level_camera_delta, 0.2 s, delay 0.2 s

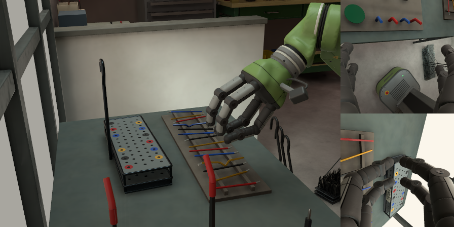R 84 273 611, -72 65 -23, -58 -75 -31, 8, tips 18 -12 147, 18 12 147, -18 12 146, -18 -12 146. L 366 254 308, -49 81 33, -7 -41 91, 126, tips 18 74 147, 18 -74 147, -18 -74 147, -18 74 147. Base. Camera 394, -1 37 93, 100 3 0

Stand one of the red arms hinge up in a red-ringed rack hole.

R522526484576438518500t500500500i500500500m500500500r500500500 L500500500 B500500500
